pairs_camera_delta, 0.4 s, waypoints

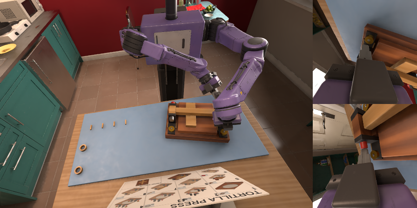R 326 -14 771, 55 83 0, -64 43 64, 0. L 307 95 671, 37 42 83, -93 14 34, 0. Base. Camera 709, -9 -65 -76

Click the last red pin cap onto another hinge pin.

R: position x=-2 y=+6 z=-7 rotation rx=-0.3 ry=+0.3 rz=+0.3 | L: position x=+1 y=-8 z=+7 rotation rx=+0.4 ry=-0.1 rz=+0.0
